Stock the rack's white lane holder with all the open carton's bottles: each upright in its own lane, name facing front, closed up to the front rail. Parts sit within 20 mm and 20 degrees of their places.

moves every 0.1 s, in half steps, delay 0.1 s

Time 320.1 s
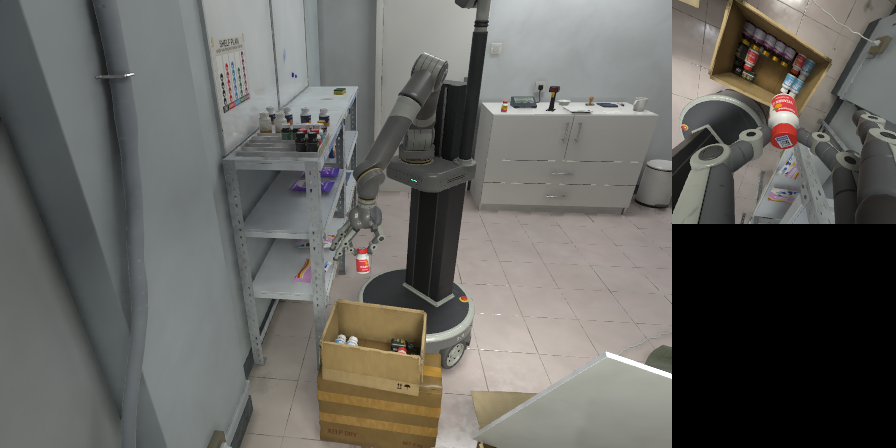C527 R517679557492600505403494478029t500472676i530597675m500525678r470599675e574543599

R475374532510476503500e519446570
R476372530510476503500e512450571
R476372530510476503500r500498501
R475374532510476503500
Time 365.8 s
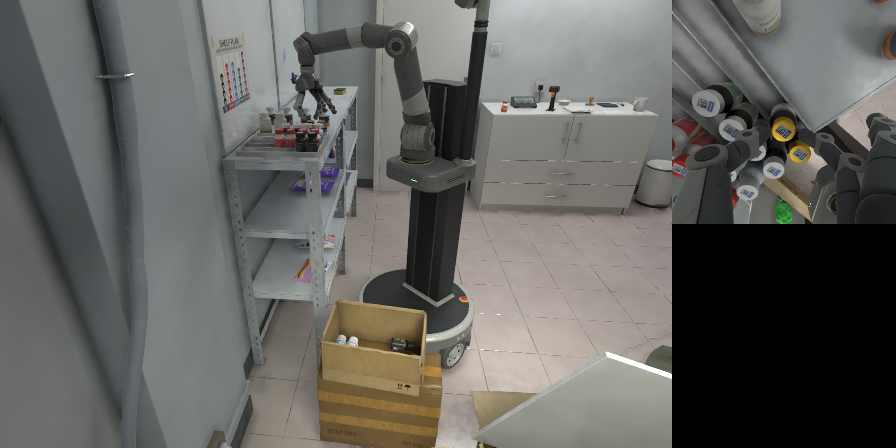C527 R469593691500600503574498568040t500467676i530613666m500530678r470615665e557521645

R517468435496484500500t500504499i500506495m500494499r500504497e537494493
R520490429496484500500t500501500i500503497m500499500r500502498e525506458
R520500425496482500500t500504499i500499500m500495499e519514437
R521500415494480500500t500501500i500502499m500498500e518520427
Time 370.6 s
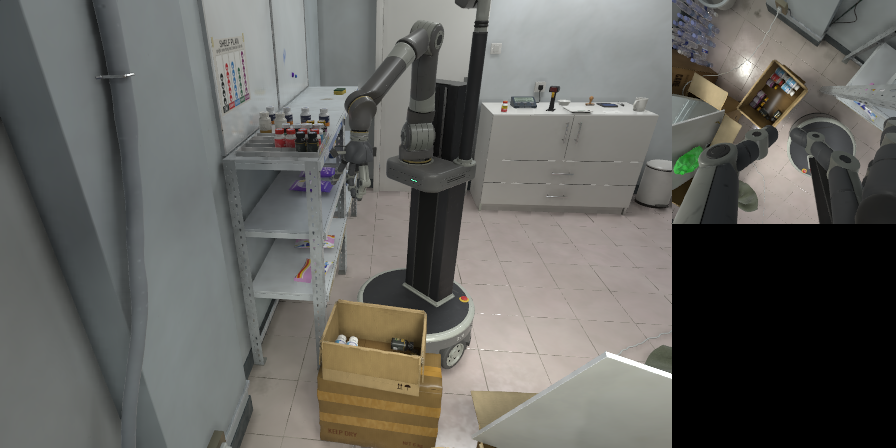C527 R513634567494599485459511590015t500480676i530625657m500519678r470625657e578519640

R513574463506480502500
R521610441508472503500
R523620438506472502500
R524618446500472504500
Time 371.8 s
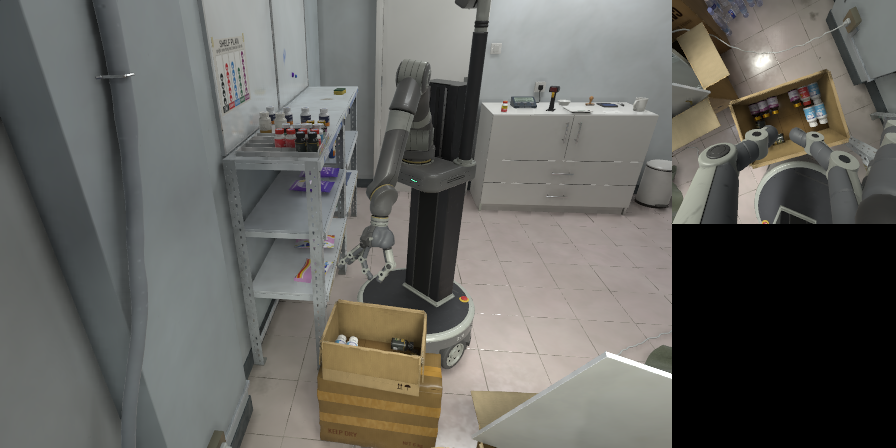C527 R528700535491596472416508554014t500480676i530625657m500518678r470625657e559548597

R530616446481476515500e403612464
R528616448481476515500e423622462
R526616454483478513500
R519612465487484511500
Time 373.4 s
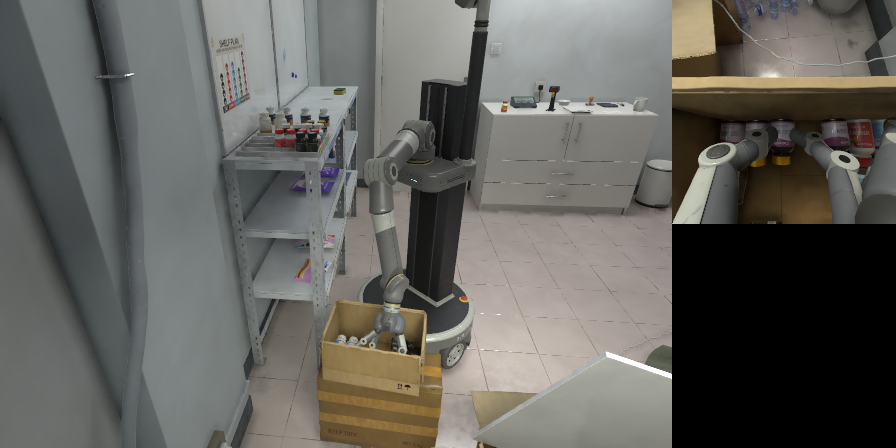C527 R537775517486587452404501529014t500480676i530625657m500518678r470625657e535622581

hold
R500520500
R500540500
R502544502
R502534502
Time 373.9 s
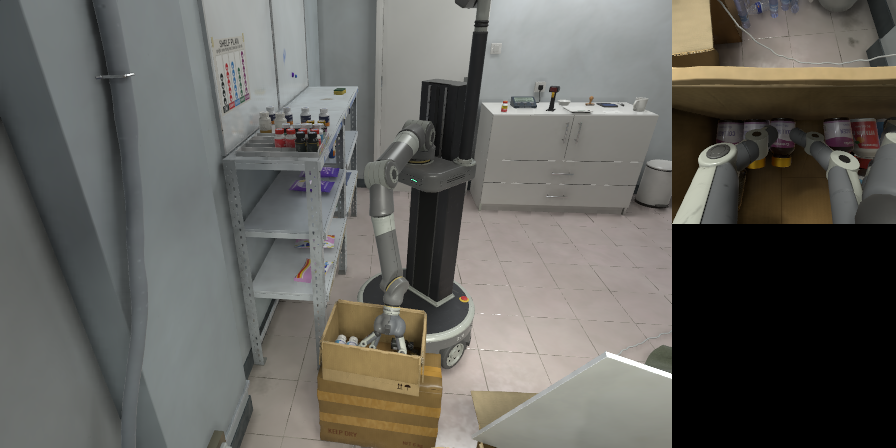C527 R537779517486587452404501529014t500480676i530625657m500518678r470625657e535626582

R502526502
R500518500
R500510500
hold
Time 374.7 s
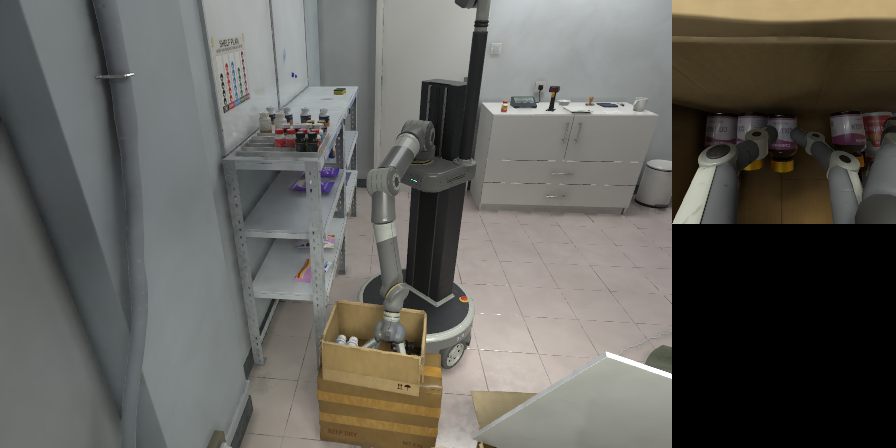C527 R538785519487589456404500529016t500480676i530625657m500519679r470625657e538631581

R508500525516500495500m500498499
R506500523514502495500m500497499
hold
R504498504504500498500t500497500m500500499
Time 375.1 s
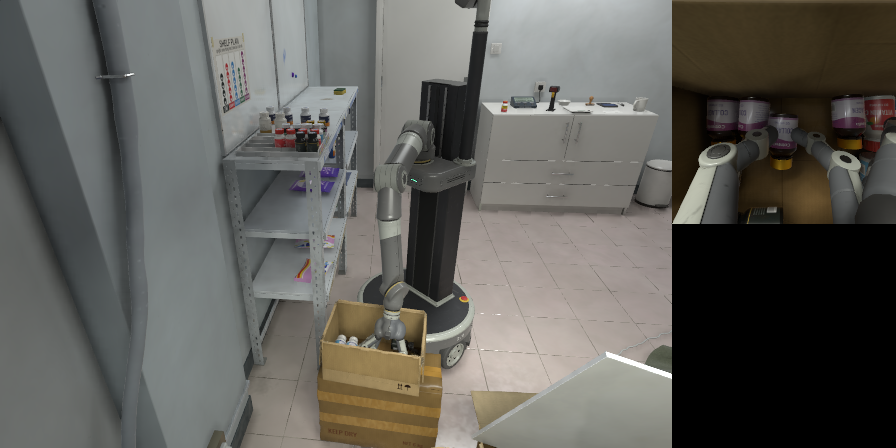C527 R539785524490593466404500529016t500480676i530625657m500519678r470625657e543626578

R502484502
R500466500t500495500m500501499
R498458498t500495500m500504500
R500464500t500497500
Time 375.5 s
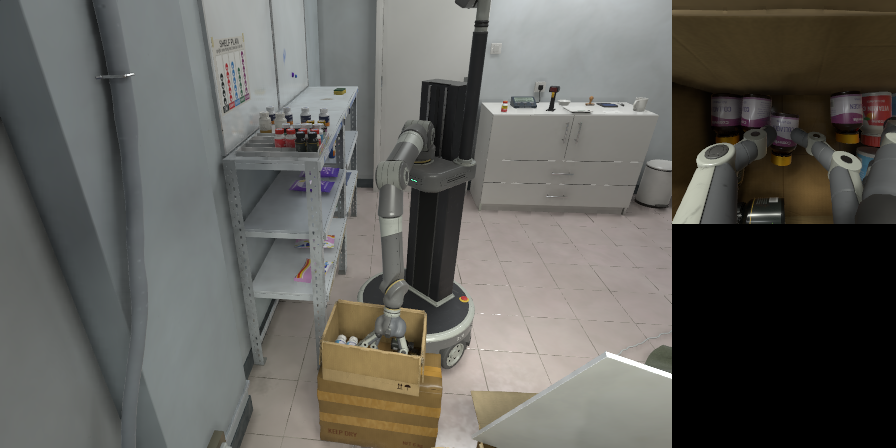C527 R539782524490594467404501529019t500477676i530625657m500519678r470625657e544622577

R500480500
hold
hold
hold
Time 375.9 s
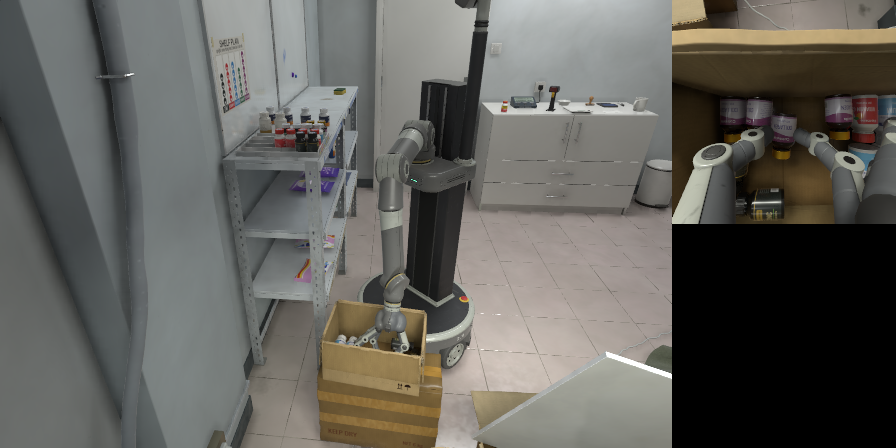C527 R539777524491594467404501529025t500474676i530625657m500523678r470625657e544617577

R505500512506502500500t500498500m500503500
R508500523514504501500t500496500m500504500
R512500527518506501500t500495500m500505500
R514500529520506502500
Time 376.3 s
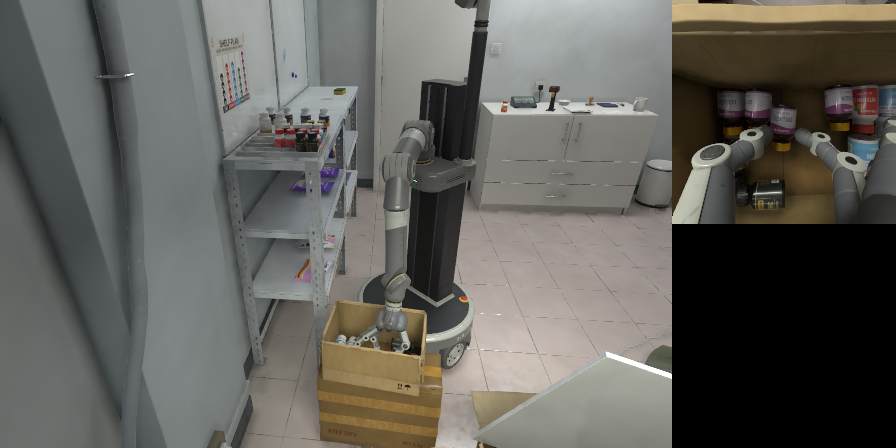C527 R541777528490596474405498531030t500472676i530625657m500526678r470625657e549616574

R512500529518506501500t500496500m500504500
R508500521514506501500
R503500510
R502500504504500502500
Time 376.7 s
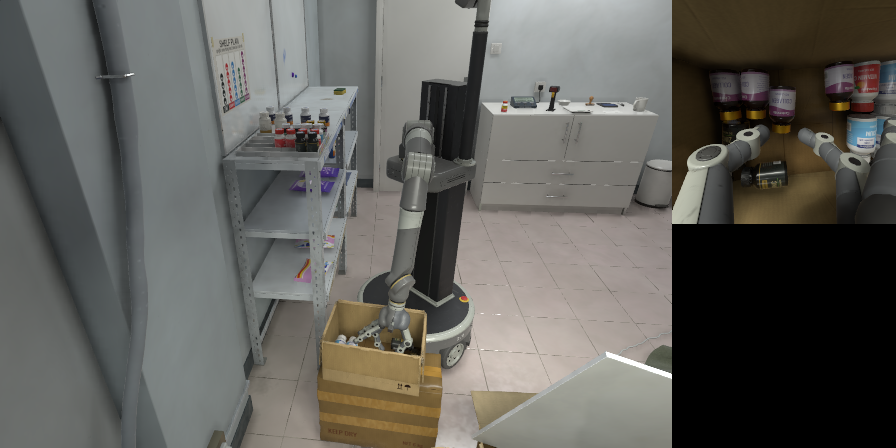C527 R543777533489598485406494535038t500468676i530625657m500530678r470625657e564615570

hold
hold
hold
R500520502
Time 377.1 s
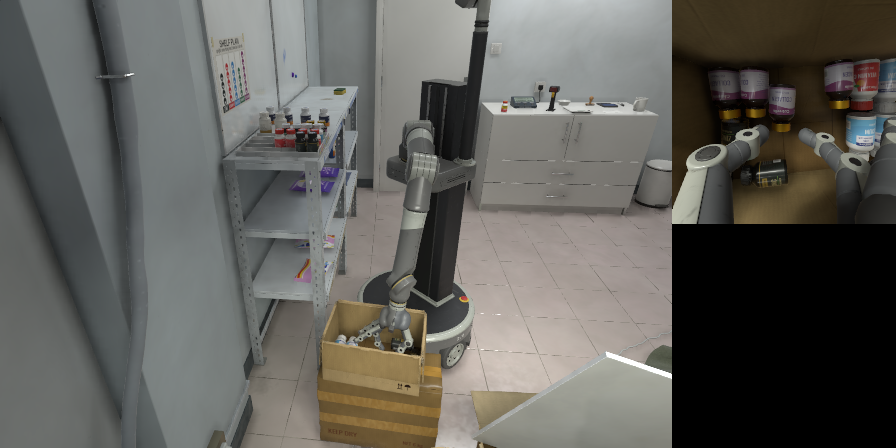C527 R543777534488598486406493535039t500468676i530625657m500530678r470625657e568615570

R500542502
R500550502
R500544502
R502534502
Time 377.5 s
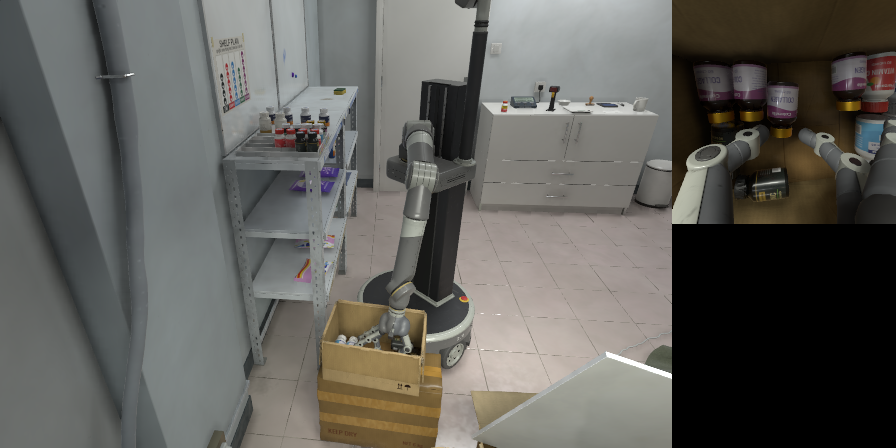C527 R543786534488598486406493535039t500468676i530625657m500530678r470625657e568623570

R502524500
R500518500
R500516500
R500510500
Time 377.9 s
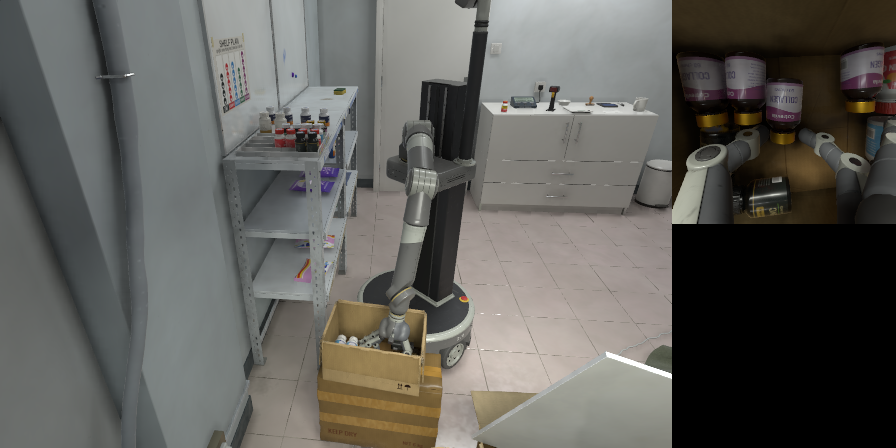C527 R543791534488598486406493535039t500468676i530625657m500530678r470625657e569629571

hold
R500500500
hold
Rt500505500m500496500
Rt500506500m500495500
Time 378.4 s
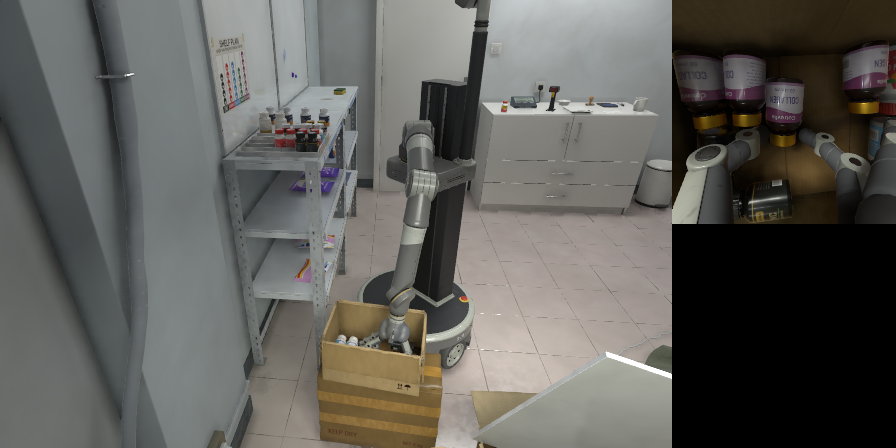C527 R543792534488598486406493535039t500468676i530625657m500530678r470625657e569631571

hold
Rt500506500m500495500
Rt500503499i500498501m500496499r500499501
Ri500495504m500495498r500496503
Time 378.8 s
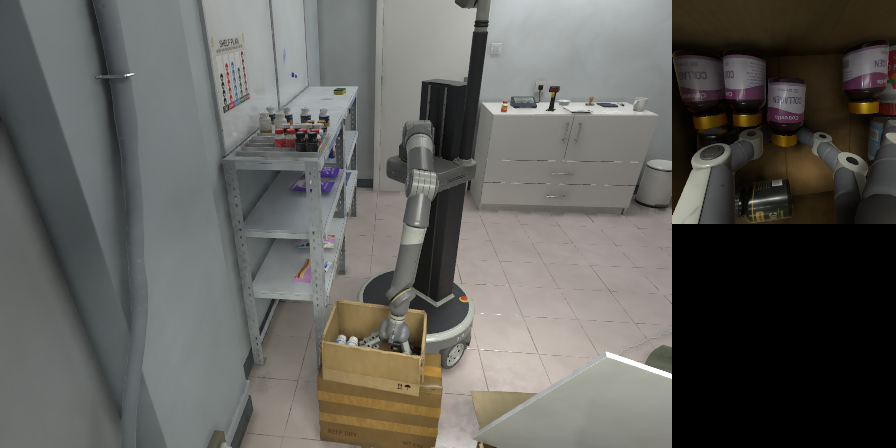C527 R543792534488598486406493535031t500473677i530624657m500527679r470625657e569631571

R498496500i500493506r500494505
R498476496504500496500i500494505
R497452492508500495500i500493506m500496499r500493506
R493442483517500489500e517462493
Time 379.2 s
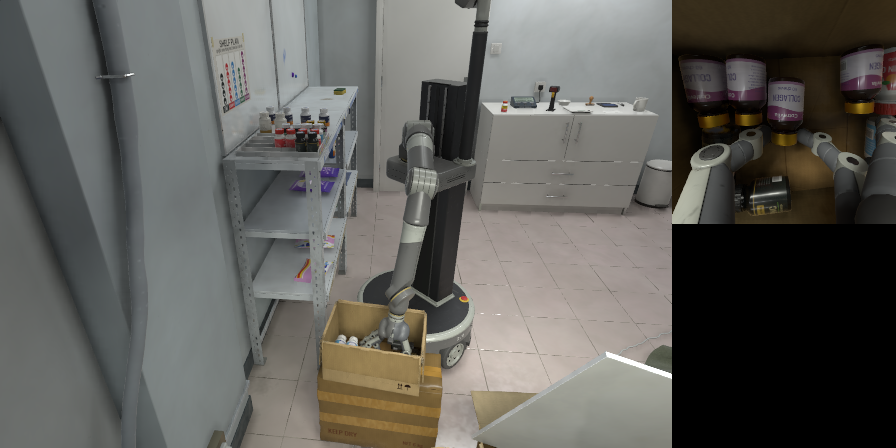C527 R543788534489599488406494535031t500472676i530617663m500527678r470619662e569629571

R490438477525500484500i500495503
R486426471525500484500i500499500r500500499
R488412471523500486500i500499500
R490402477517500489500i500499501r500502498
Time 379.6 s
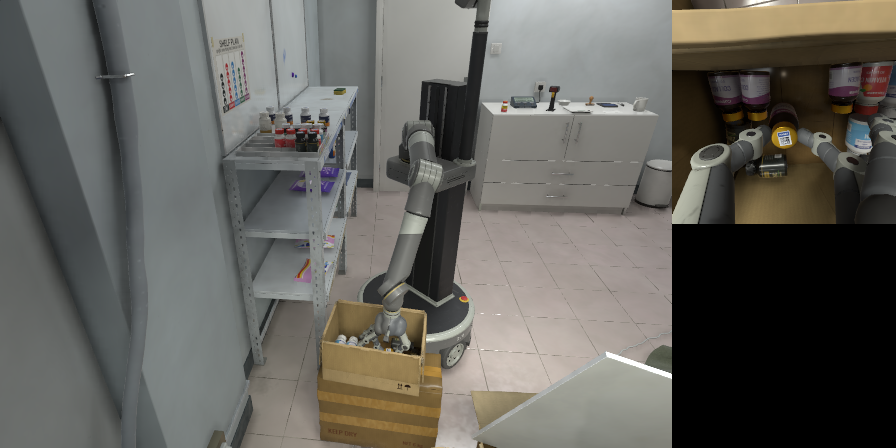C527 R541774529500600503406498534032t500472676i530612666m500527678r470614666e571622570

R491398483509500493500r500496503
R495394492500500498500
R498392498494500502500
R502390500492500503500
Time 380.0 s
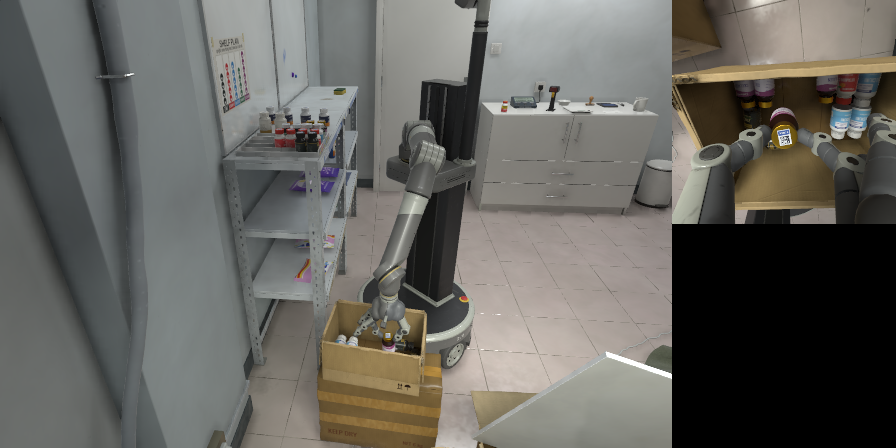C527 R540751526503600507406500534032t500472676i530611668m500527678r470612667e571606570

R502396502492500503500
R500414502494500502500
R500438500496500502500
R500468500
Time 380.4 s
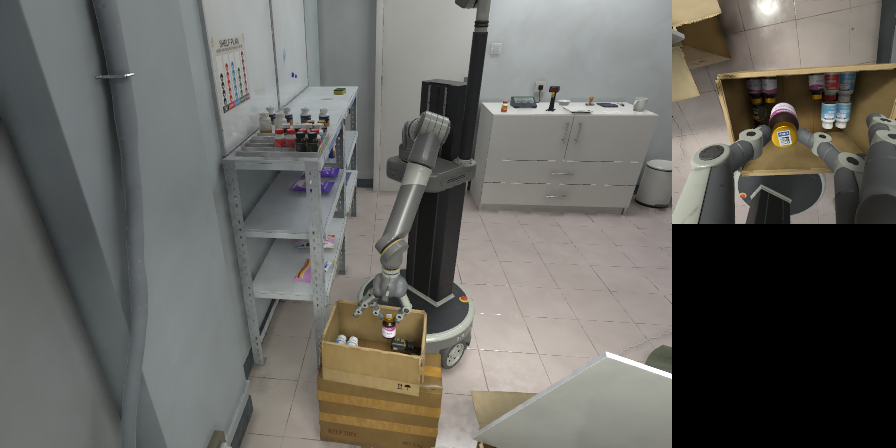C527 R540731526501600500406501534032t500472676i530611668m500527678r470611668e574584574

R500490500
hold
hold
hold
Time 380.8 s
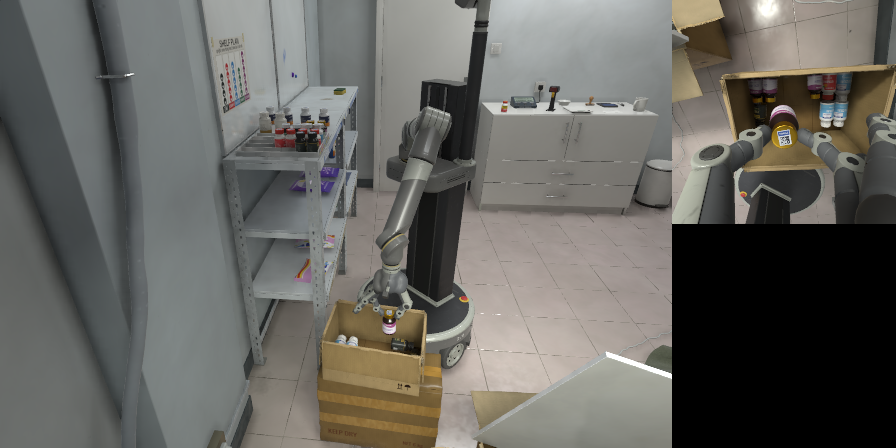C527 R540728526500600500406500534032t500472676i530611668m500527678r470611668e575580575

hold
R493474511500496500500t500504499m500494499
R484446523502490500500t500507498i500497502m500490497r500497501
R475418534502486500500t500508497i500495503m500489496r500495503
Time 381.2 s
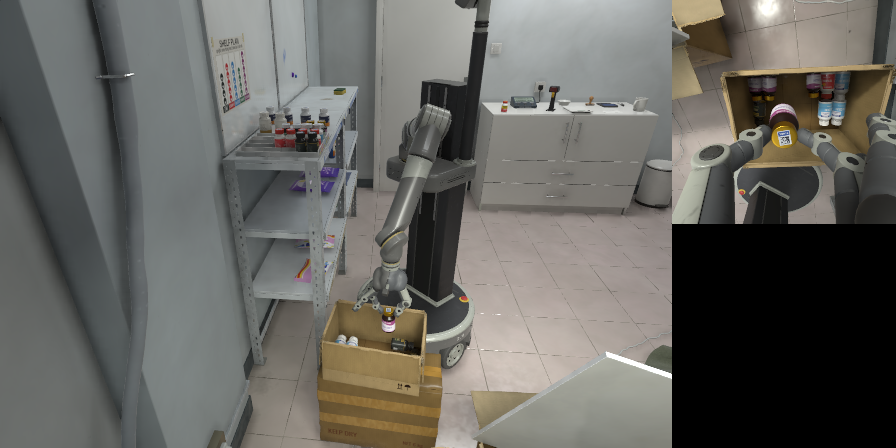C527 R539724528500600500405500532031t500472676i530611668m500527678r470610668e574578576

R470404544502482500500t500509497i500493504m500488496r500492504
R466392547502480498500i500493504m500488497r500492505
R466386549504480498500i500493504r500492505
R466384549504480498500i500493503r500492504
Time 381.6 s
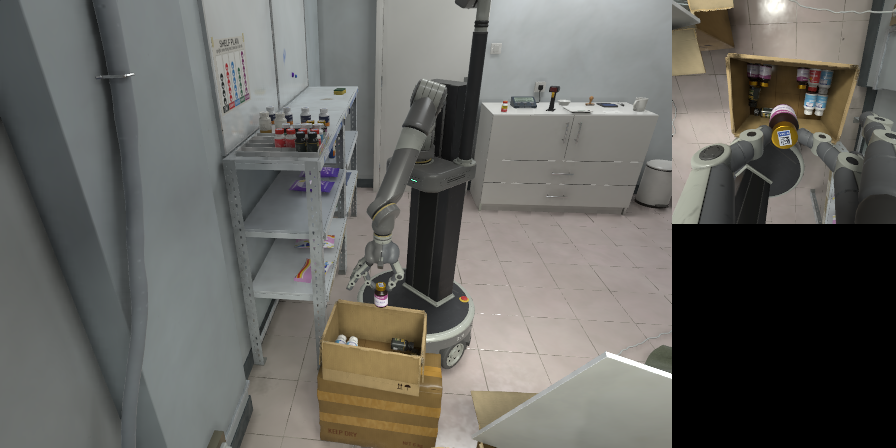C527 R532703537500600501402500519030t500473676i530604672m500526678r470602673e572560585

R468386552504480498500r500496502
R464384551504480498500i500496502r500498501
R464384551506478498500i500497502r500498500
R464384551506478498500
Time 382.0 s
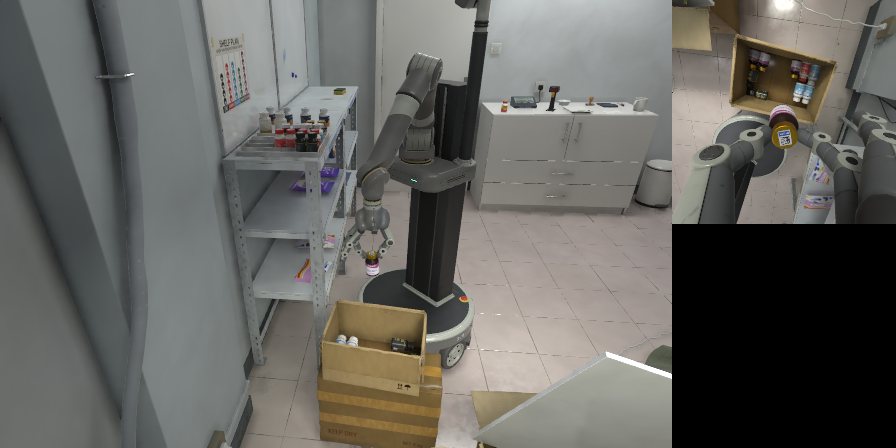C527 R524677548500600502400500503030t500473676i530597675m500526678r470597676e570542600

R466386551504480498500
R468386552504480498500
R468384554506478498500
R470384552506478498500
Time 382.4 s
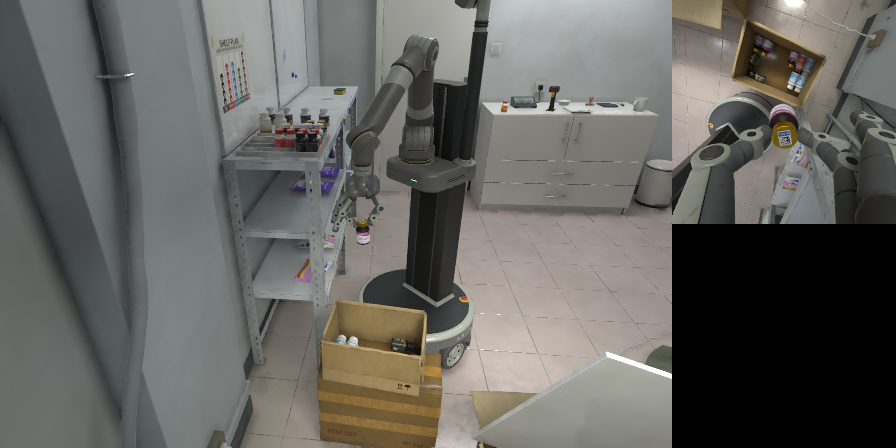C527 R517652560500600504401501488030t500473676i530595677m500526678r470594676e570529618

R470384552504480498500
R470386554504480498500
R468384554504480498500
R468384554506480496500
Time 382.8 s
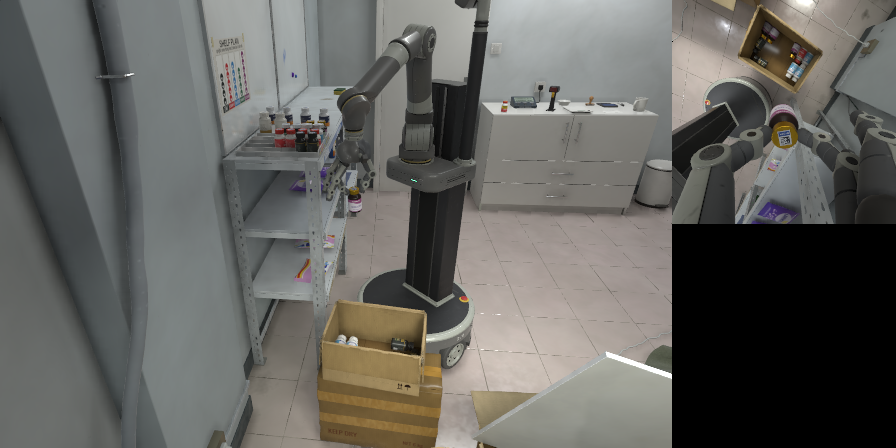C527 R511627571500600505404502472030t500473676i530595677m500526678r470594676e570521635

R467388558506478496500
R463392561504478498500
R461396567504480498500
R458400573504480496500
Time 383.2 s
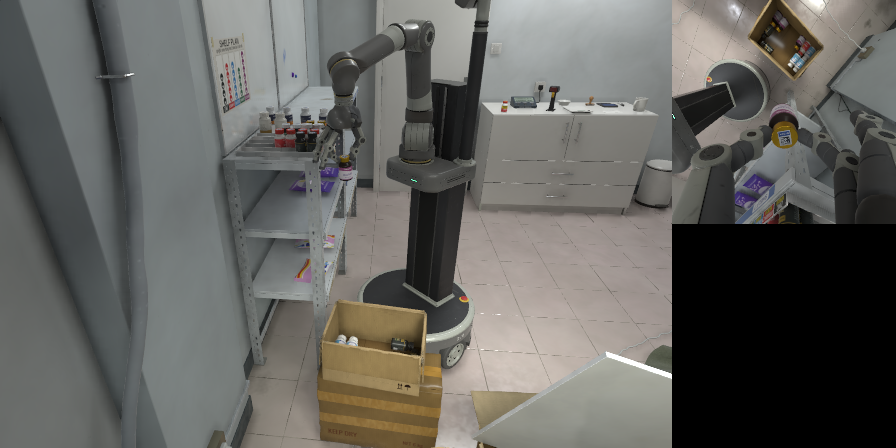C527 R503603585500600507410503457030t500473676i530595677m500526678r470594676e571518648

R456406577506478496500
R453410581506478496500
R451414584504480496500
R445422590504480498500
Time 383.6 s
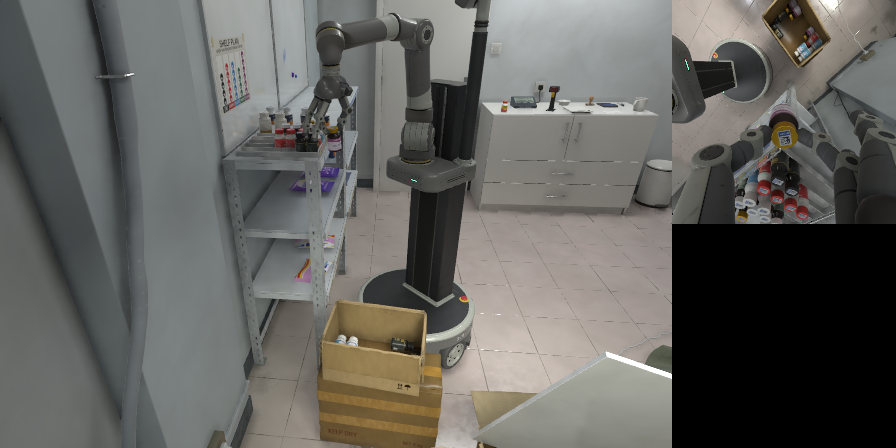C527 R493583602501600509418506443030t500473676i530595677m500526678r470594676e571517655

R440434594504480498500
R436450599504480496500
R432464603504478496500
R429480605504478496500e472508478
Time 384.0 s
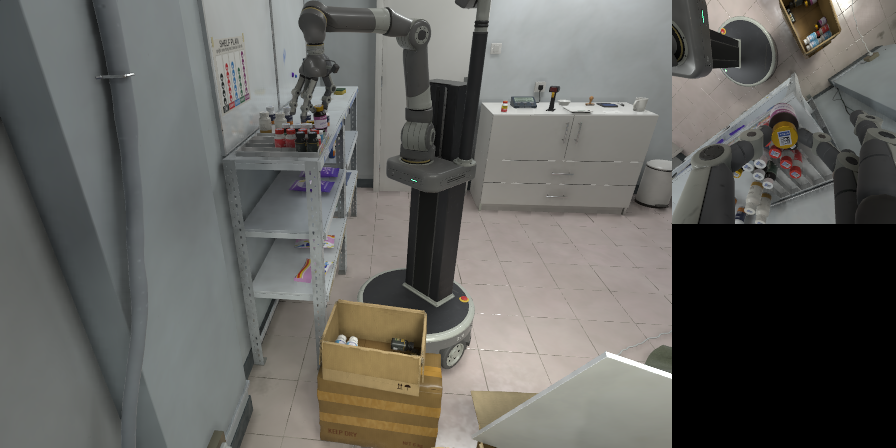C527 R480570623501599511428508431030t500473676i530595677m500526678r470594676e569517656

R429490609504480498500e464510473
R429494607504480498500
R429496609504480498500
R429498611504480498500
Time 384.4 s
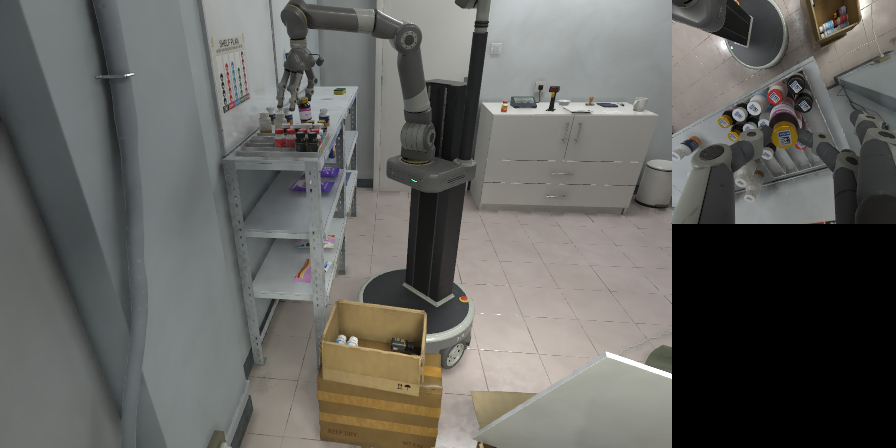C527 R465567647502599513440512421030t500473676i530595677m500526678r470594676e561519651

R431500611504480498500
R433502609502480498500
R435506611502482498500
R441514608502484500500
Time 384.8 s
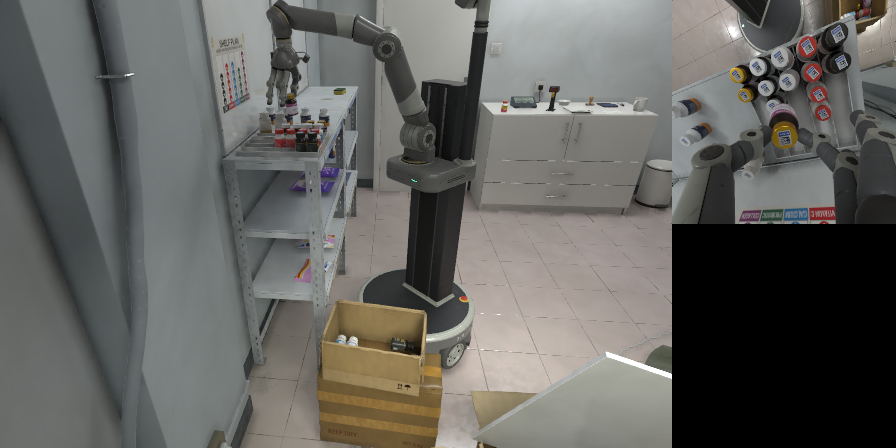C527 R450568671502599515453514413030t500473676i530595677m500526678r470594676e545524649

R448518598502488500500
R462518577502492502500
R474516552502496502500
R488506525
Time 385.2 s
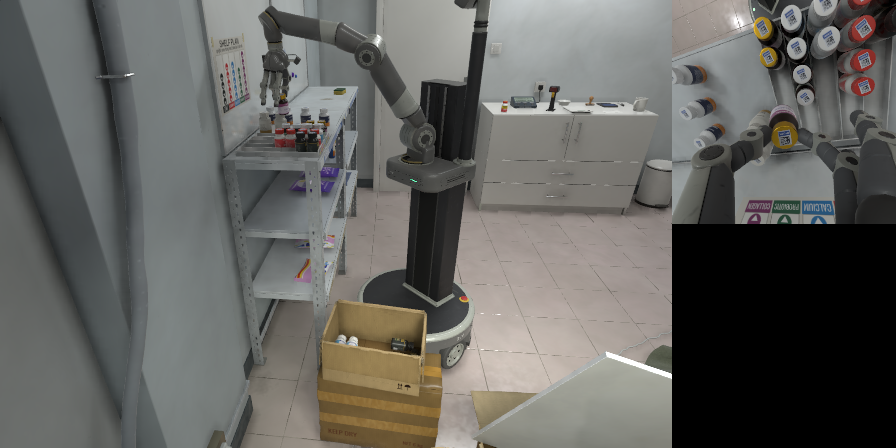C527 R439572691502599515460515410030t500473676i530595677m500526678r470594676e530531655

R496500506
hold
hold
hold
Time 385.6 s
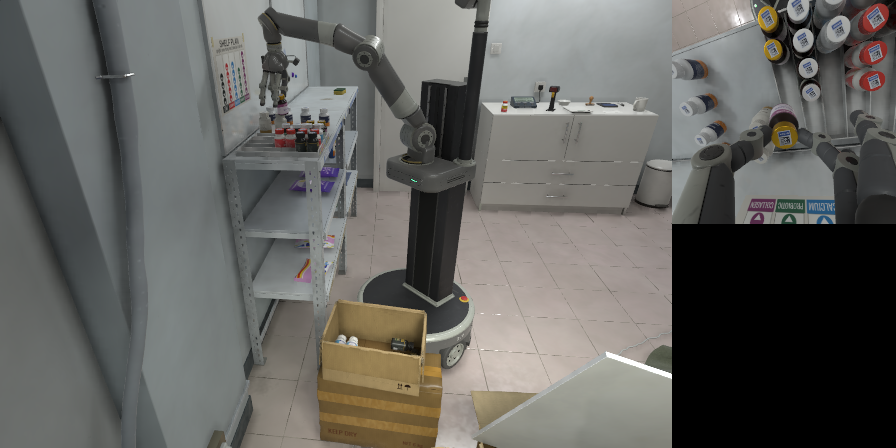C527 R438572693502599516460515409030t500473676i530595677m500526678r470594676e529532656

hold
hold
hold
hold
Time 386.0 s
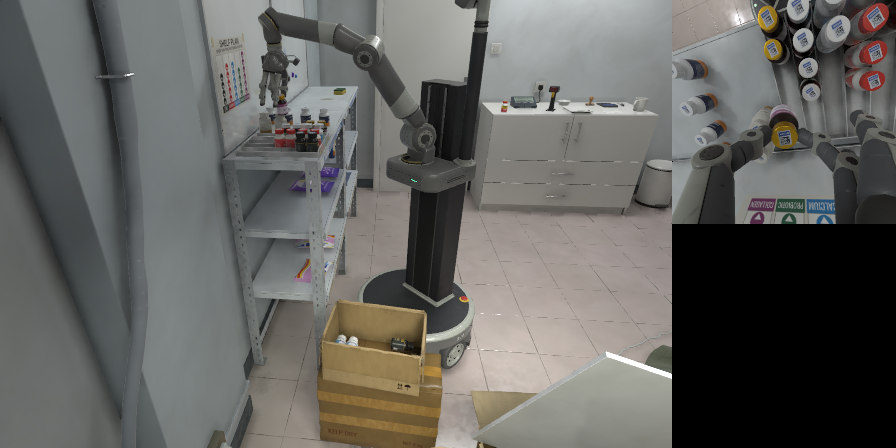C527 R438572692501599516460515410030t500473676i530595677m500526678r470594676e529532656

R500524498498500502500
R500550498496500504500
R500562498498498504500e519488485
R500564500t500507498m500487496
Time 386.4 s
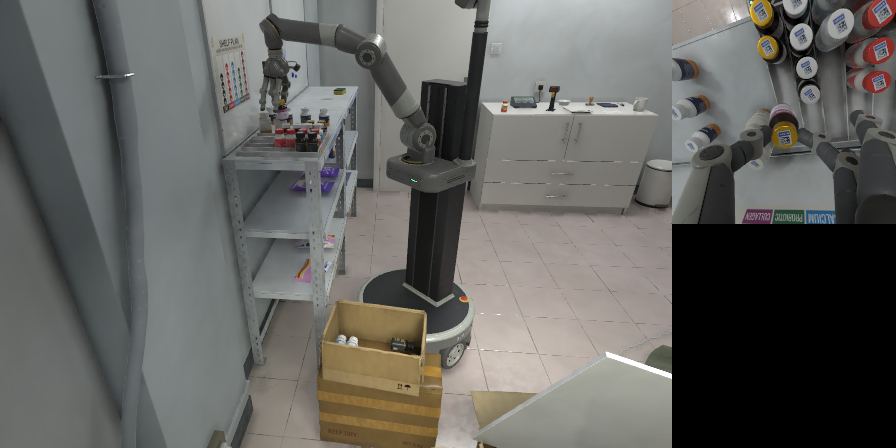C527 R438580692500599514460513409030t500473676i530595677m500526678r470594676e531530655

R500560498500500502500
R502550500
R502534502
R500522498
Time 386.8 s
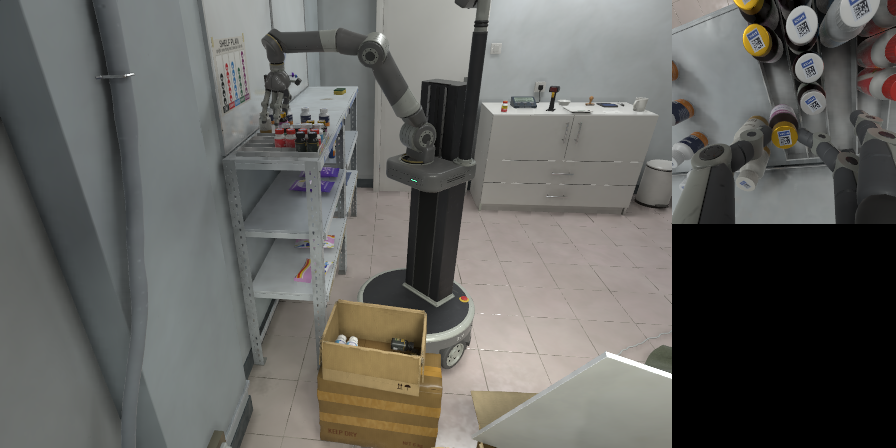C527 R438592692499599514460513409030t500473676i530595677m500526678r470594676e533529653

R499516492
R499512488498500500500
R500514496494500502500
R503516508488500503500
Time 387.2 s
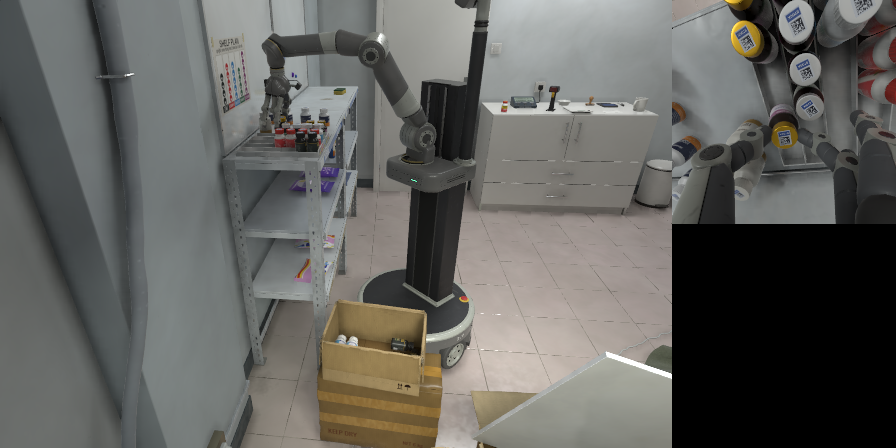C527 R438595690499599513460512409030t500473676i530595677m500526678r470594676e533529652

R506516521478500502500
R508514527474500504500
R504510520482500505500
R503504510490500503500
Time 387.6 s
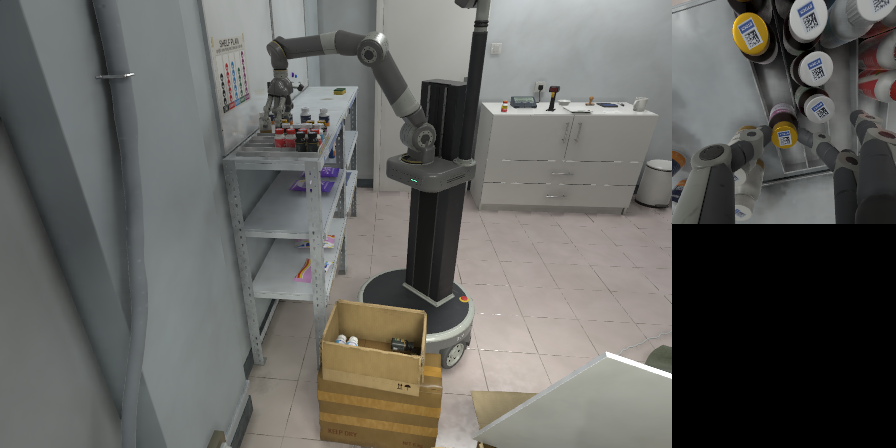C527 R439599694497600500460499408030t500473676i530595677m500526678r470594676e533529657

hold
hold
hold
R502500500
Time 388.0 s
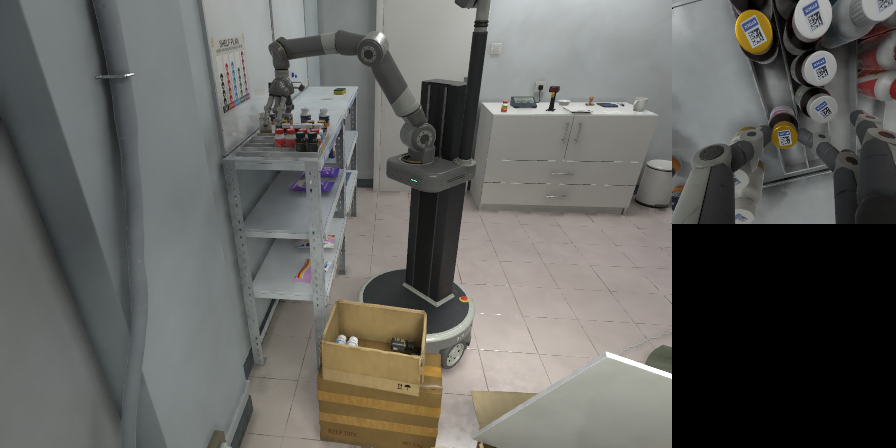C527 R439599695496600495460494408030t500473676i530595677m500526678r470594676e533528659

hold
hold
hold
hold
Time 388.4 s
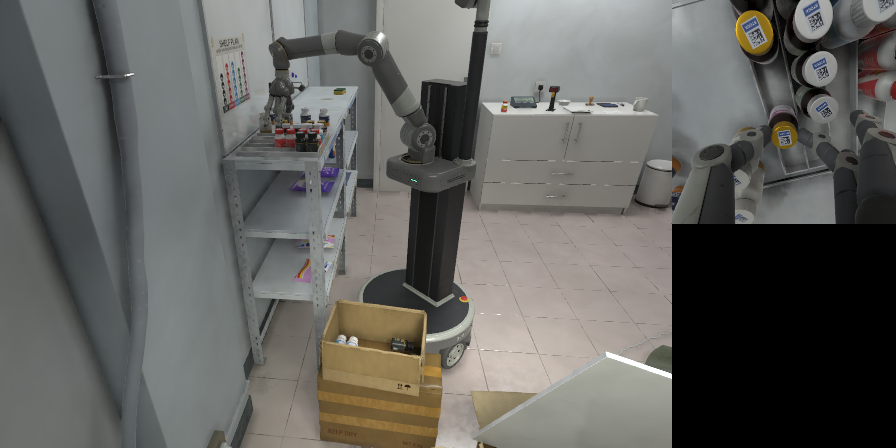C527 R439600695496600495460494408030t500473676i530595677m500526678r470594676e533528659

hold
hold
hold
hold
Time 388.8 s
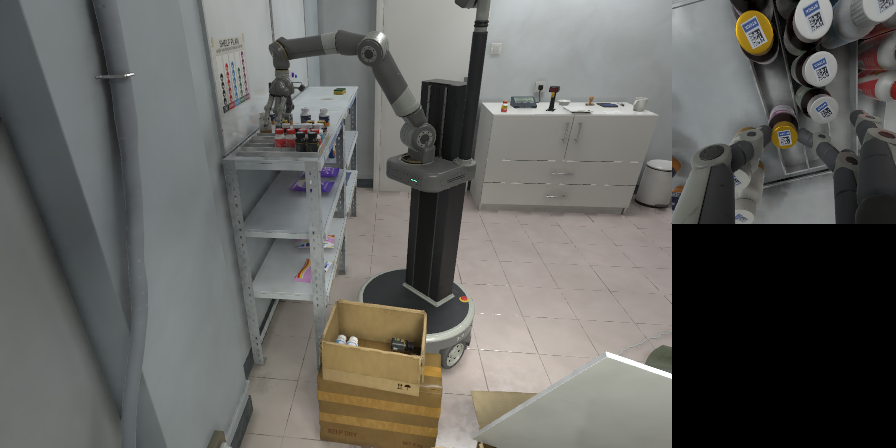C527 R439600695496600495460494409030t500473676i530595677m500526678r470594676e533528659

R500500500t500506499m500489497
Rt500502500m500496499
Rt500499500m500501500
Rt500498500m500502500
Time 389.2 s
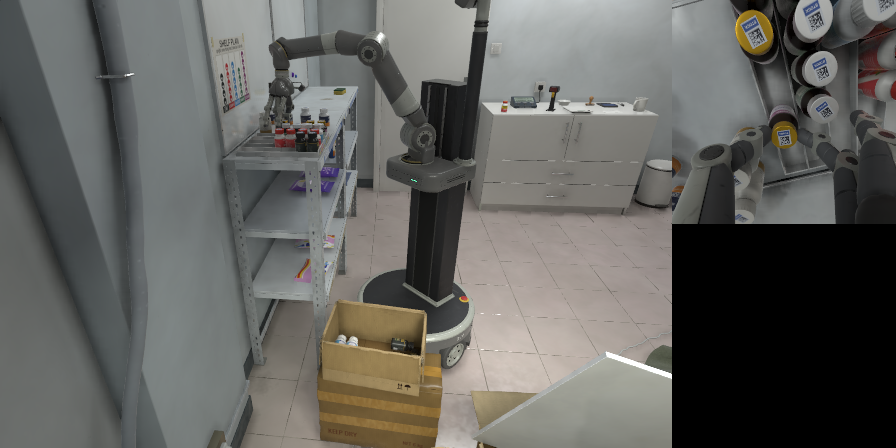C527 R439600695496600495460494408031t500472676i530595677m500526678r470594676e533528659

Rt500497500m500503500
Rt500497500m500503500
Ri500504498r500504498
Rt500498500i500513493m500501500r500513494
